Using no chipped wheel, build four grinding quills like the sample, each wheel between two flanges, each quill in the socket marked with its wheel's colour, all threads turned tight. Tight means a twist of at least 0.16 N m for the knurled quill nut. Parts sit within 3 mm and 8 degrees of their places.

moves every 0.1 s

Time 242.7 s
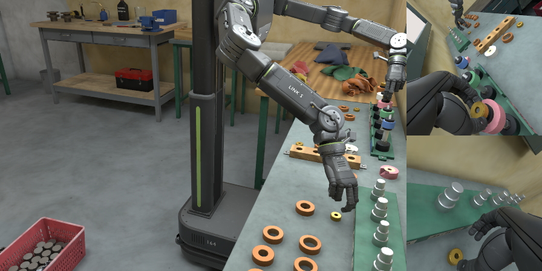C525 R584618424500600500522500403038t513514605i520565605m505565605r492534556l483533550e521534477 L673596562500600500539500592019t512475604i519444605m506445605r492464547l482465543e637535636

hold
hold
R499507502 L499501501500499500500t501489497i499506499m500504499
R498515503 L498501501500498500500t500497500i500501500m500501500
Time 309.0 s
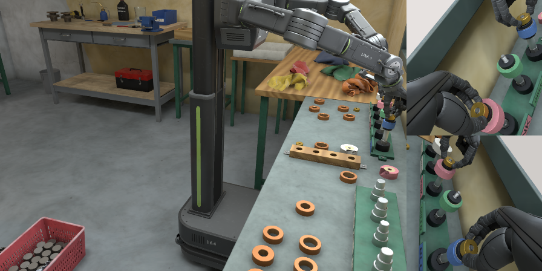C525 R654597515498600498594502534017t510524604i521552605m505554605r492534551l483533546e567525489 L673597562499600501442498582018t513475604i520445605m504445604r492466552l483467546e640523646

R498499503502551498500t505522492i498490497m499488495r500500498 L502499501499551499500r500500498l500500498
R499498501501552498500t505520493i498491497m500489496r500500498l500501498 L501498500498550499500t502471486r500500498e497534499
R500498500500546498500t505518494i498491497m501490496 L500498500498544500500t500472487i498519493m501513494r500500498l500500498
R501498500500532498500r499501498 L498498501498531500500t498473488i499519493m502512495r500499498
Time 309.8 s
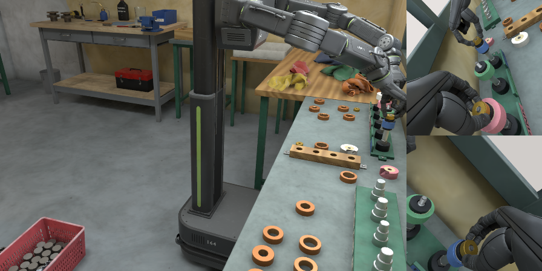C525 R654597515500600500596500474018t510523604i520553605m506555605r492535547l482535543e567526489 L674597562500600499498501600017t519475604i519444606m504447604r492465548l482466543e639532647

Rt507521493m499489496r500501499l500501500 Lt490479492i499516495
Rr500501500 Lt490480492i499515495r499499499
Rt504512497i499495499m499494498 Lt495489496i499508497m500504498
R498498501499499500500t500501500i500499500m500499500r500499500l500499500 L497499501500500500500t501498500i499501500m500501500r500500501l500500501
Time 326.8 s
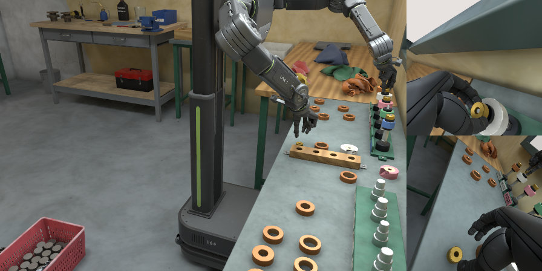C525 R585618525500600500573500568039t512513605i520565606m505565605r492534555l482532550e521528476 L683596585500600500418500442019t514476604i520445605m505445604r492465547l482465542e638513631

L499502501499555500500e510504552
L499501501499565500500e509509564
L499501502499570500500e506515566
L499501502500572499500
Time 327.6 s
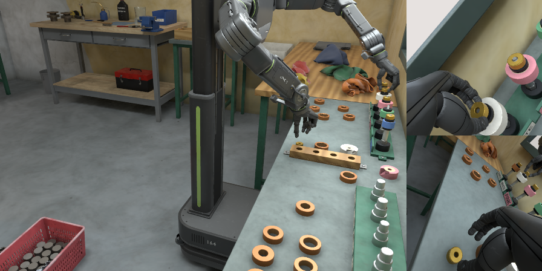C525 R585618525500600500574500568039t512513605i520565606m505565605r492534555l482532550e521528476 L682596585499600502426498568019t514476604i520444605m505445604r492465547l482465542e640516661

L501501502498549499500t500485495r500499500
L502501501498550499500e496544509
L501501502499555499500
L500501503498562500500
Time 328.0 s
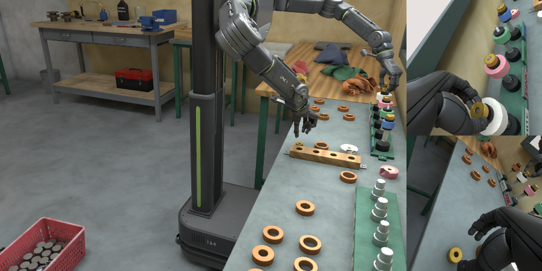C525 R585618525500600500574500568039t512513605i520565606m505565605r492534555l482532550e521528476 L683596585500600503472498596019t513476604i520445605m505445605r492464547l482465542e639525663

L499501503498567501500
L498501502497559502500
L497501501497540501500
hold
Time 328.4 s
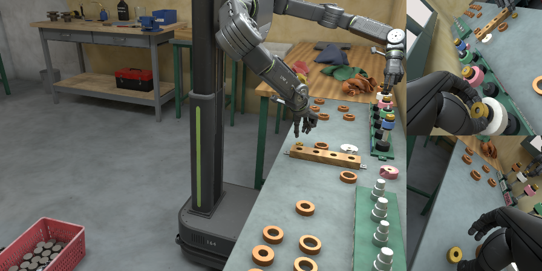C525 R585618525500600500574500568039t512513605i520565606m505565605r492534555l482532550e521528476 L683596585500600501534499594019t513476604i520444605m505445605r492464547l482465542e638534652

hold
hold
hold
hold
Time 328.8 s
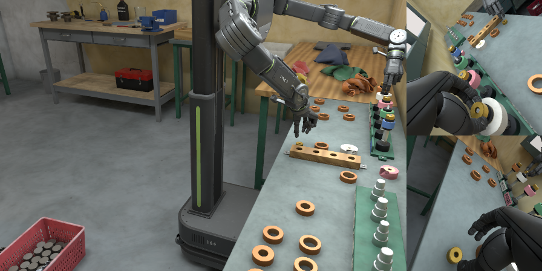C525 R585618525500600500573500568039t512513605i520565606m505565605r492534555l482532550e521528476 L683596585501600500540500592019t513476604i520444605m505445605r492464547l482465542e638535650

R500508501 L498501500500499501500t500493498i500505499m500503499
R499515501 L498501500500498500500t500499500i500500501m500501500
R499522501 L498501500500497500500t500501500i500499500m500499500
R499523501 L499501500500493500500t500501500i500498500m500498500
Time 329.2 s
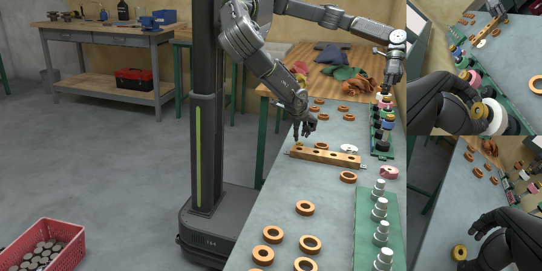C525 R585623525500600500573500568039t512513605i520565606m505565605r492534555l482532550e523529476 L683596585500600500538500593022t513478604i520443605m505444605r492464547l482465542e638535650

R499521501 L499500500500482500500t500502500i500498499m500497500
R499517501500500500500 L499499501500468500500t500502500i500497500m500497500e501490532
R499511501 L499499502500453500500t500503500m500497500
L498498501500444500500r500500501l500500501
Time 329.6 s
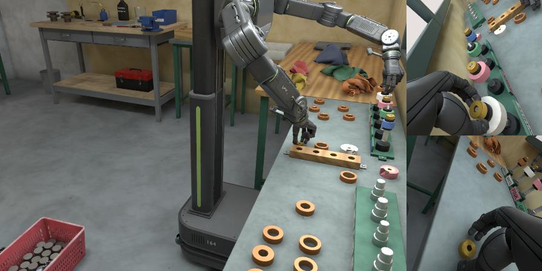C525 R585628525500600500573500568039t512513605i520565606m505565605r492534555l482532550e526533477 L683597585501600502503498600027t513480604i520440605m505441605r492464547l482465542e638533658

L497498500499442500500t500502500m500498500r500500503l500501503
L497498499498445500500t500502500r500501503l500501502
L496499499497447500500r500500503l500501502e502478503
L496499499497445500500l500500501e500496501
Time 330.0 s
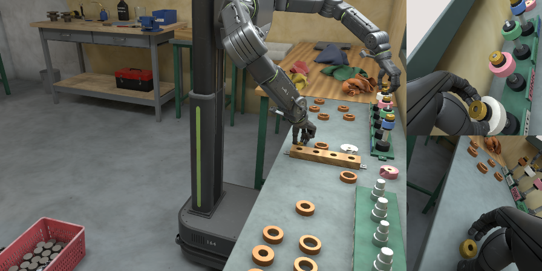C525 R585629525500600500573500568039t512513605i520565606m505565605r492534555l482532550e526533477 L682597585499600502446498584030t513482604i520440605m505439605r492465550l481466545e639522664

L499497500497445499500i500499500r500500502l500500501
L501496499497458498500l501502503
Lr500500502
L502498500499489499500r500500502
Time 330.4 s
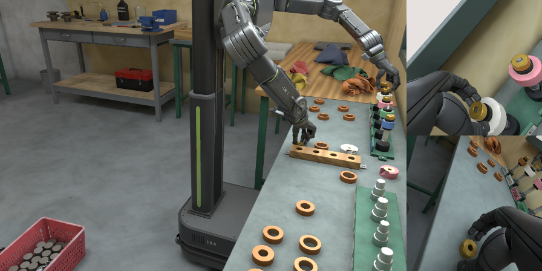C525 R585629525500600500573500568039t512513605i520565606m505565605r492534555l482532550e526533477 L682597584500600500416500555031t513482604i520439605m505439605r492465552l482468548e639524664

Ll500500501
L500499501l500500501
Lr500501501l500500501
L499499501l500500501
Rt501504500i499496500m500496500 Ll500500501
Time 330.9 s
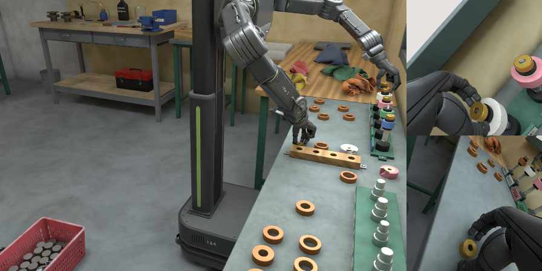C525 R585629525500600500573500568039t512513605i520565606m505565605r492534555l482532550e526533477 L683596584500600500415500553031t513482604i520439605m505439605r492466554l482468549e639525664

Rt501509500i499490500m500491500 Lr500501501
Rt500510500m500490500
Rt500506499i500497499m500497499
Rt500501500i500497500m500498500
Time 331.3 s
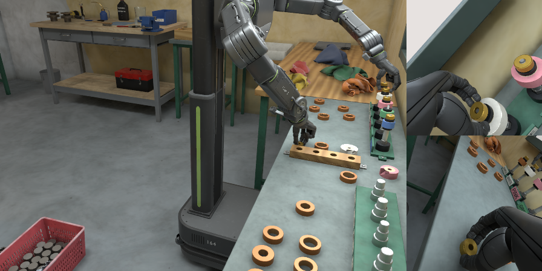C525 R585629525500600500573500568023t513522604i520557605m505557605r492534555l482532550e526533477 L683596585500600500415500553031t513482604i520439605m505439605r492466555l482468550e639525664

Rt500501500m500499500
Rt501508498i500494499m500495499r500500499l500501499
Rt501513497i499493498m500493498r500500497l501500498
R499498501t501508498i500496499m500496499
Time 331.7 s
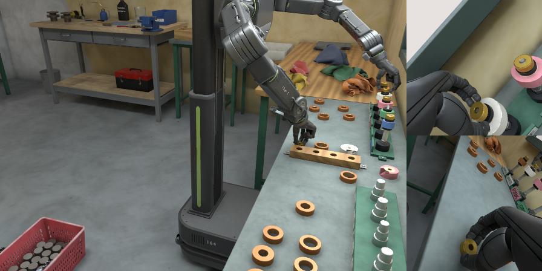C525 R585629525500600500573500568019t513523604i520555605m505555605r492534554l482533549e526533477 L683596585500600500415500553031t513482604i520439605m505439605r492466555l482468550e639525664

R500492501t501509498i499495499m500496499l501500498
R502485502t501511497i499494498m500496498r500500498l500500498
R512478503500499500500t501512497m500495498r500500498
R524472505500497500500t501513497i499492498m500493498r500500498l500500498e511490498
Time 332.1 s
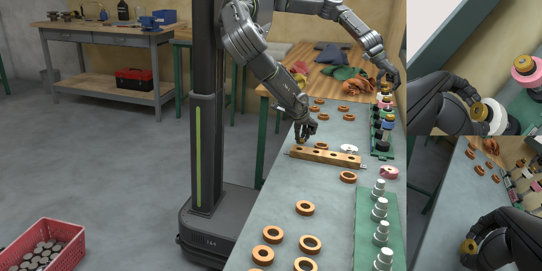C525 R587624525500600500573500568019t513523604i520555605m505555605r492533551l482533546e525531477 L683596585500600500415500553031t513482604i520439605m505439605r492466555l482468550e639525664

R539467507500495500500r500500498
R549465509500493500500t501514496r500500498l500501498
R556463510500493500500t501516495i499492497m500493497r500500498
R558464510500492500500t501518494i499491497m499492496r500501498
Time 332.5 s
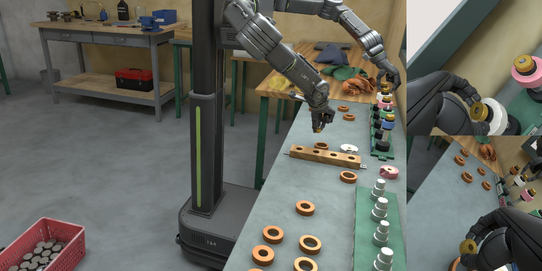C525 R602614528499600500568501573018t513523604i520554605m505554605r492533549l482534544e534528477 L683597585500600500415500553031t513482604i520439605m505439605r492466555l482468550e639525664

R560464511500492499500l500501499
R560466511500492499500
R561467511501492499500m500492497r499501499l500501499
R562469511501492500500
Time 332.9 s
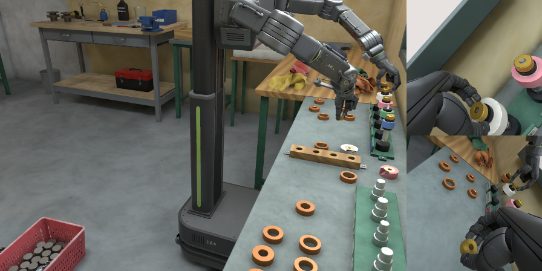C525 R621604531500600500562500579018t513523604i521554605m505554605r492535548l482535543e549526480 L683596585500600500415500553031t513482604i520439605m505439605r492466555l482468550e639525664

R563470511500492500500e550499521
R564472511500492499500e552499525
R565474511500492499500
R565477511500492499500
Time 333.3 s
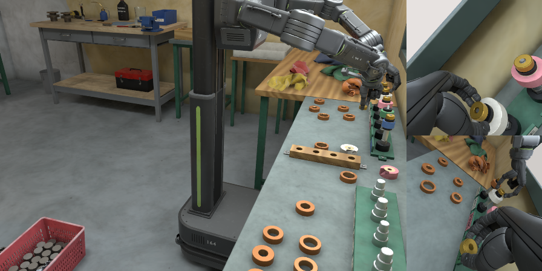C525 R642595534499600500554500584018t512524604i521554605m505554605r491535547l482535543e564525487 L683597585500600500415500553031t513482604i520439605m505439605r492466555l482468550e639525664

R563482511500492499500
R559487511500493499500
R548491509500494499500
R535495507
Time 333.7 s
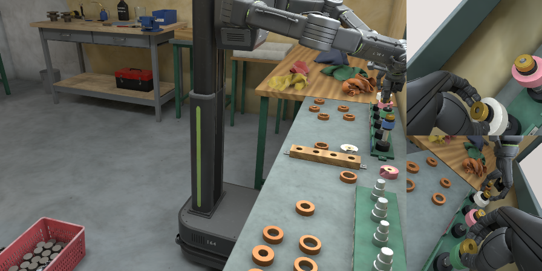C525 R660591538499600501547500588018t512524604i521554605m505554605r491535547l482535543e580529500 L683597585500600500415500553031t513482604i520439605m505439605r492466555l482468550e639525664

R520497504
R509499501499499499500
hold
hold
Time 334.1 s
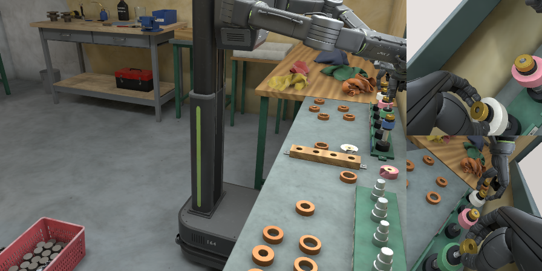C525 R664591538500600500546500589018t512524604i521554605m505554605r491535547l482535543e584530506 L683596585500600500415500553031t513482604i520439605m505439605r492466555l482468550e639525664

hold
R498499500
Rt503517495i498490497r500501499
hold
R498500500
R497504499
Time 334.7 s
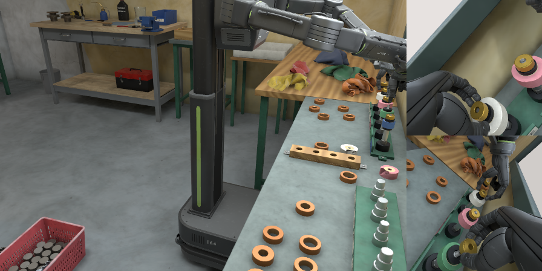C525 R664591538500600500546500589018t513523604i521554605m505554605r491536547l482535543e584530506 L683597585500600500415500553031t513482604i520439605m505439605r492466555l482468550e639525664

R496508499
R496510499
R497510499
R498509500
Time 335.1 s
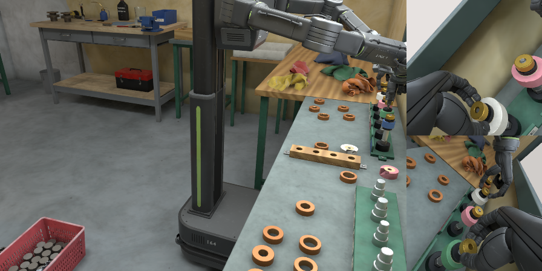C525 R663594538500600500546500589018t514523604i521554605m505554605r491536547l482535543e584531506 L683597585500600500415500553031t513482604i520439605m505439605r492466555l482468550e639525664

R498509500500501500500
R498506500500503500500e501501502
R499503500500507500500
R499500500500515500500t501518494r500501500
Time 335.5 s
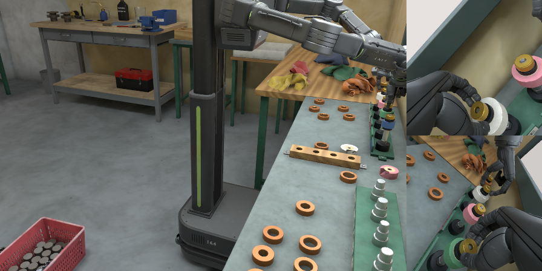C525 R663596538500600500548500587018t513523604i521554605m505554605r491536547l482535543e583532506 L683597585500600500415500553031t513482604i520439605m505439605r492466555l482468550e639525664

R498500500500524500500
R498500500500538500500e490476484
R499500501500548500500e497456491
R498500502500550499500
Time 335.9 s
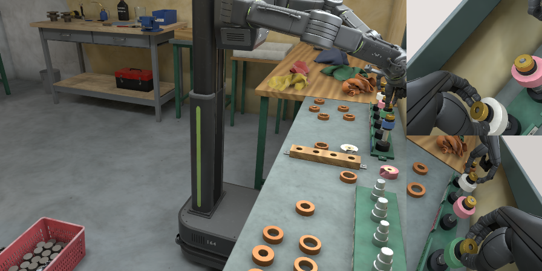C525 R664596538499600499575501566018t512523604i521554605m505554605r492536547l482535543e581525502 L683596585500600500415500553031t513482604i520439605m505439605r492466555l482468550e639525664

R497500501501546499500e516443517
R496501500502543500500e512461516
R496501500502547501500e504494505
R498500500501553500500e501516500
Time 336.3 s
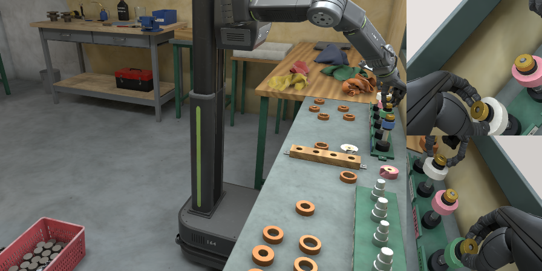C525 R663596538498600499597502522018t512524604i521554605m505555605r492536547l482535543e584511505 L683597585500600500415500553031t513482604i520439605m505439605r492466555l482468550e639525664

R500500499500560498500
R501500498499565498500e514520518
R500500499499567498500
R500500500499568499500e526514539
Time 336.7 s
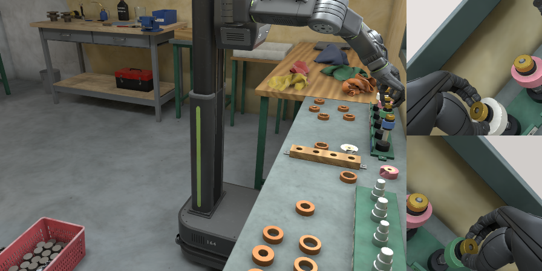C525 R663596538499600500591501458018t511524604i521554605m505555605r492536547l482535543e587517508 L683596585500600500415500553031t513482604i520439605m505439605r492466555l482468550e639525664

R499500500499569499500t504518495i497490497e528512547
R498501500499569500500e528509555
R496501500499569501500e529506565
R495501500500567501500e528500575
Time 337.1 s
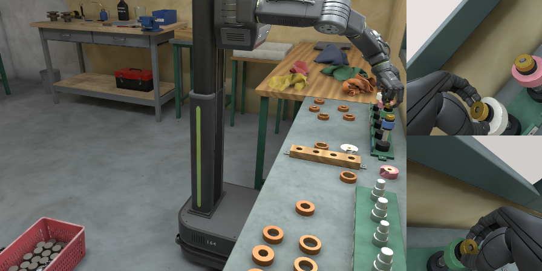C525 R664596538500600500540500408018t512523604i519554605m505554605r492536547l482535543e595519524 L683596585500600500415500553031t513482604i520439605m505439605r492466555l482468550e639525664

R497500502500551500500e520500564
hold
hold
hold
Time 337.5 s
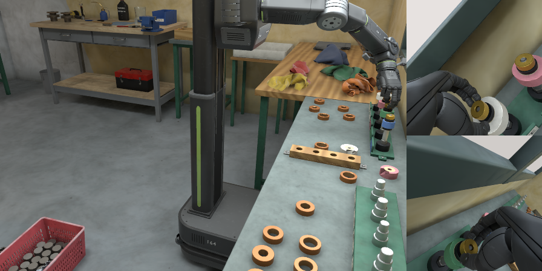C525 R664596538500600500498500400018t513523605i519554605m505554605r492536547l482535543e600518539 L683597585500600500415500553031t513482604i520439605m505439605r492466555l482468550e639525664

hold
hold
R498500501t502515495i499492498m500494498
R498500501500496501500t501506498i500497499m500498499
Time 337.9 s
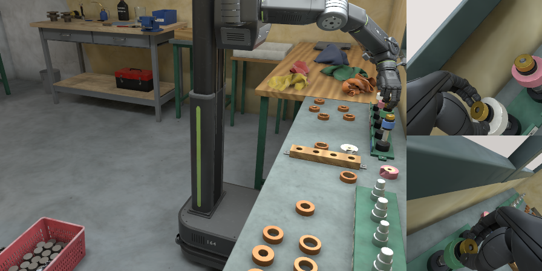C525 R664596538500600500496500400018t513523605i519554605m505554605r492536547l482535543e600518539 L683597585500600500415500553031t513482604i520439605m505439605r492466555l482468550e639525664

R498500501500484501500t500499500i500501500m500501500e496498484
R498500500500469500500t500498500m500501500e492497466
R498500500501452500500t500498500i499501500m500502500
R498500500501440500500t499498500i500502500m500502500e478494441 L498499499
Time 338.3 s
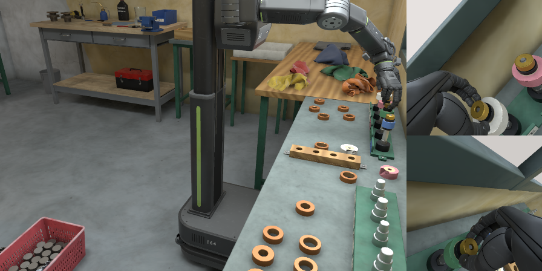C525 R664597538499600499523500403023t513520605i519556606m505556605r492536547l482535543e598516531 L683597585500600500415500553031t513482604i520439605m505439605r492466555l482468550e639525664

R498499501501433500500t499495500i500505500m500505500r500500501l500500501e472504435
R498498501501430499500t499496500i500505500r500498503
R498497500501429499500t500498500i501503500r500497504l500498504 L498499500500499500500
R498498500501429499500m500502500r500499503l500499503 L499499500500496500500
